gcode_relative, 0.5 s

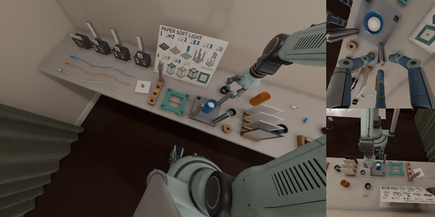R 424 -3 210, 1 -1 -100, 100 1 1, 42, tips 0 -29 146, 25 15 146, -25 15 147. Base. Camera 24 231 702, 34 13 -93, 37 -93 0

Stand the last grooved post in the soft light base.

G91 G1 X6.1 Y65.5 Z25.1 A0.0 B0.0 C0.0 S42.5
